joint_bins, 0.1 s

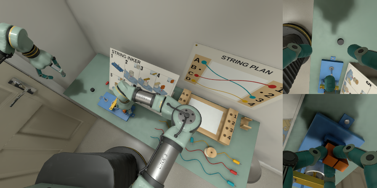R joints 90 37 -98 105 -116 89 67, 482 -133 68, -1 14 -99, -91 42 7, 14, tips 0 -13 145, 12 7 145, -15 8 145. L joints 109 29 -98 66 -116 120 8, 602 227 258, 0 0 -100, 98 21 0, 60, tips 0 38 146, 33 -19 146, -33 -19 147. Torso joints 326. Base. Camera 250 -300 793, 41 10 -91, 7 -99 -8

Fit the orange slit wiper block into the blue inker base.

127 128 128 127 128 128 127 0 128 128 128 128 128 128 128 128 128 128 128 128 128 128 128 128 107 128 128 128 128 128 128 128 128 128 128 128 128 128
